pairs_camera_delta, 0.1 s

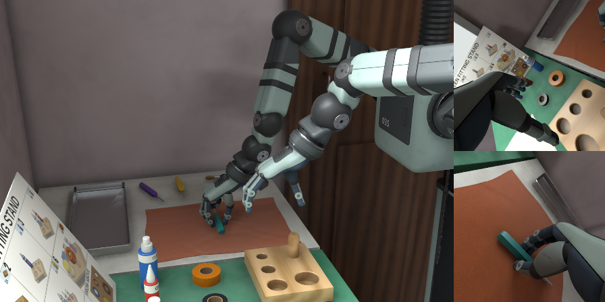R -21 170 1334, 2 93 36, -99 7 -12, 18, tips 13 23 105, 20 53 106, 5 54 106, -9 34 54. L 90 97 1031, 3 94 35, 100 -4 3, 81, tips 13 10 103, 18 -89 104, 3 -89 105, -11 -90 102. Base. Camera 639, -2 -94 -35

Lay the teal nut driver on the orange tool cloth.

R: position x=-1 y=-10 z=-4 rotation rx=+0.0 ry=+0.0 rz=+0.2 grip=+26 thumb thumb_x=+0 thumb_y=-12 thumb_z=+0 index index_x=+0 index_y=+15 index_z=+0 middle middle_x=+0 middle_y=+14 middle_z=-1 ring ring_x=+0 ring_y=+0 ring_z=+1 | L: position x=+0 y=+0 z=+0 rotation rx=-0.1 ry=+0.0 rz=+0.0
